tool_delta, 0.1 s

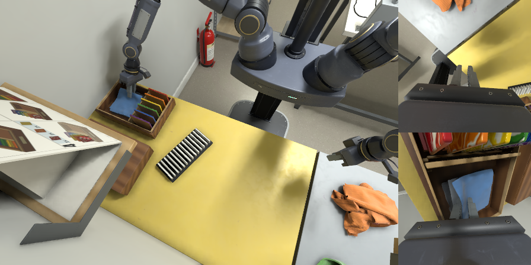R -369 751 562, -29 87 -39, -37 -48 -79, 14. L 447 649 197, -14 98 16, -92 -7 -39, 14. Base. Camera 801, -4 91 42, 100 4 0

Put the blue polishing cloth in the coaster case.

R501500500500500500502 L500500500500500500500 B500500500
